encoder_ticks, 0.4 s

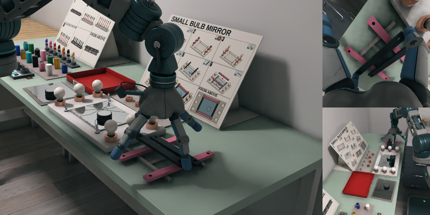R joints -9 68 50 74 0 56 -61, 465 -390 47, -1 1 -100, 100 2 -1, 160, tips 0 -126 136, 98 0 155, 0 127 135, -98 0 154. Torso joints 589. Camera -68 -1047 501, 58 72 -38, 79 -62 4
1951,2826,2620,2890,2048,2688,1355,160,0,-126,136,98,0,155,0,127,135,-98,0,154,589

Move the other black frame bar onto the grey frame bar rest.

1945,2830,2640,2899,2050,2653,1360,160,0,-126,136,90,0,158,0,127,135,-90,0,158,589
